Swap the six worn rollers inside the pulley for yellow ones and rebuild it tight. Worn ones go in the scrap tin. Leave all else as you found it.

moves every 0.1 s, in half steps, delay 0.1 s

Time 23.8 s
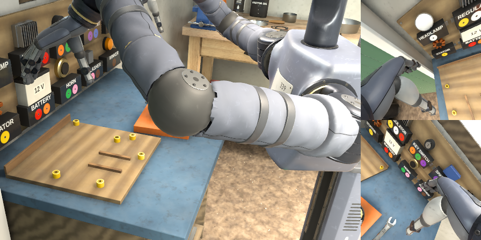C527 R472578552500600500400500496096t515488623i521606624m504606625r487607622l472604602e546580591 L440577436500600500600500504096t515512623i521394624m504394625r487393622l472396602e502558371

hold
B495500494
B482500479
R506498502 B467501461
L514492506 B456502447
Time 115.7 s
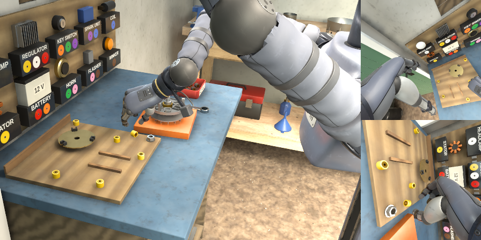C527 R472630489483587546406500465015t515525624i515569626m506543570r490540564l478539558e535556544 L468535450500600500600500492096t515512623i521394624m504394625r487393622l472396602e522533390

R494488506468566494500m500500502l501500501
R496492506468566498500m500500502r500501501
R496496508468566504500m500500502e496510496
R498500508468566508500m500500502r500500501
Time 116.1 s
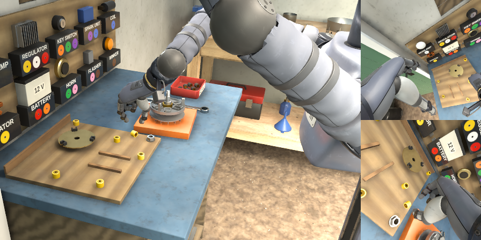C527 R472628489504596526401501514015t515526624i515569626m506543572r490540565l479539559e533559542 L468535450500600500600500492096t515512623i521394624m504394625r487393622l472396602e522533390

R500504508472562512500m500500502
R500510508474558512500
R500518506480546510500
R502524504488530508500
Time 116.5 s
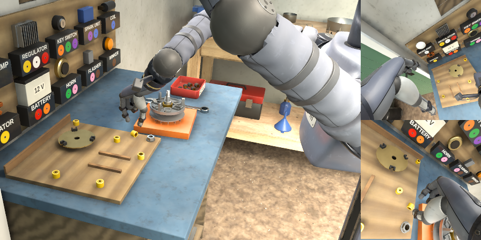C527 R472630490503600504417501556015t515526624i515569626m506543574r490540566l479539559e532562542 L468535450500600500600500492096t515512623i521394624m504394625r487393622l472396602e522533390

R502516500496514504500
R500504500500504502500
R500500500
hold
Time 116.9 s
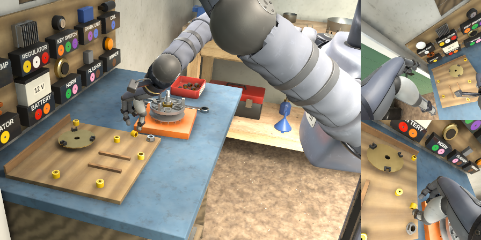C527 R472633490500600500423500563015t515526624i515569626m506543574r490540566l479539559e532565542 L468535450500600500600500492096t515512623i521394624m504394625r487393622l472396602e522533390

R500502500t500503500i500494499
R500516496498492500500t500504500i501493499e500502502
R500532494498484500500t500504500
R500528496500488500500t500504500i500496500
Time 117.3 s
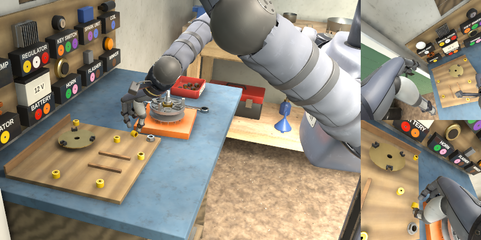C527 R472635490500600500420500560010t515529624i516563625m506543574r490540566l479539559e532565542 L468535450500600500600500492096t515512623i521394624m504394625r487393622l472396602e522533390

R500516498500494500500t500503500
Rt500503500i500497500
Rt500504500i501496500
R500500500
